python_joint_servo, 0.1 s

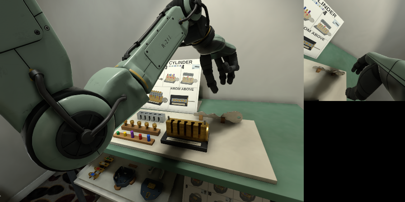R joints -7 8 115 -16 -79 1, 631 10 216, 13 -22 -97, 99 -3 14, 56, tips 20 18 149, 30 91 150, 8 94 150, -13 49 80. Torso joints 772. Camera 155 -201 358, 58 73 -36, 75 -65 -10
arm.servo_j([-0.114, 0.142, 2.012, -0.282, -1.386, 0.026])
arm.gripper.move(0.056)
arm.move_thumb(0.020, 0.018, 0.149)
arm.move_index(0.030, 0.091, 0.150)
arm.move_middle(0.008, 0.094, 0.150)
arm.move_ring(-0.013, 0.049, 0.080)
torso.move(0.772)

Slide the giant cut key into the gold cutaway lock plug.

arm.servo_j([-0.109, 0.142, 1.950, -0.265, -1.298, -0.118])
arm.gripper.move(0.044)
arm.move_thumb(0.020, 0.026, 0.149)
arm.move_index(0.030, 0.087, 0.150)
arm.move_middle(0.008, 0.089, 0.150)
